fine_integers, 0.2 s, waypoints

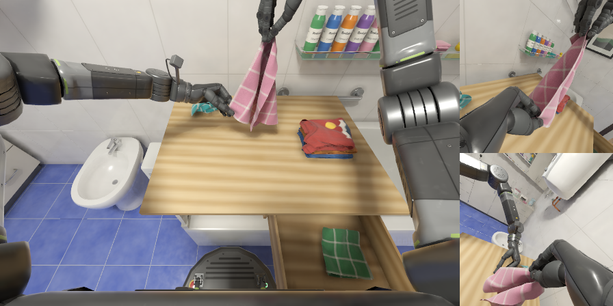R 549 -87 1220, 8 25 -97, 28 92 26, 0, tips 14 42 124, 22 49 125, 4 49 127, -13 47 121, -28 49 109. L 527 -7 1023, -44 -74 -51, -86 51 -1, 0, tips 14 -39 125, 21 -52 126, 4 -51 126, -12 -47 121, -28 -49 110. Base. Head 0 50. Camera 94 0 1367, 61 0 -80, 0 -100 0
54931,-8660,122036,4551,30384,4001,0,1373,4213,12448,2153,4869,12515,411,4882,12689,-1276,4685,12119,-2765,4898,10934,52670,-738,102307,10690,-18832,6213,0,1414,-3929,12524,2056,-5174,12578,385,-5083,12581,-1230,-4706,12134,-2778,-4871,10957,0,0,0,-9,8709

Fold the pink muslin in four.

54687,-8846,121679,5409,30149,4124,0,1584,5503,11982,2015,4244,12237,451,4377,12381,-1272,4753,12111,-2771,4891,10933,52636,313,102806,11106,-19234,6192,0,1565,-5399,12021,1986,-4167,12173,381,-4605,12349,-1230,-4698,12134,-2768,-4867,10957,0,-2,-1,-9,8713
